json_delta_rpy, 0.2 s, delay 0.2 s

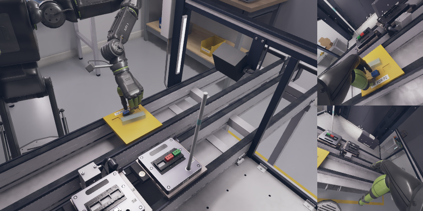R 355 64 436, 0 0 -100, 100 0 0, 96, tips 15 -12 123, 21 106 124, 4 106 125, -13 107 122, -28 104 102. L 397 406 129, 5 1 -100, -96 -27 -5, 10, tips 15 -29 124, 15 -64 125, 6 -44 74, -10 -40 66, -21 -39 59. Base. Camera 1071 199 763, -68 33 -66, 39 92 6

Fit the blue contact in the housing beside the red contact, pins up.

{"left": {"position": {"x": 0.3, "y": -0.9, "z": -0.5}, "grip": 0.01, "thumb": {"thumb_x": 0.0, "thumb_y": -1.0, "thumb_z": 0.0}, "index": {"index_x": 0.3, "index_y": 1.0, "index_z": 0.1}}}
